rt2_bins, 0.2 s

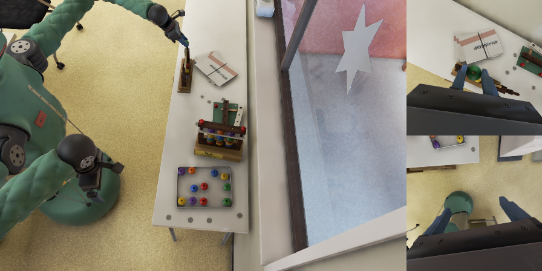R 470 -402 385, 0 0 -100, 0 -100 0, 110. L 777 389 206, 57 5 -82, 8 -100 0, 32. Base. Camera 731 -736 1221, 7 49 -87, 99 -10 3

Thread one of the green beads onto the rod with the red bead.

0 128 128 128 128 128 128 0 128 130 122 128 128 128 253 128 128 128
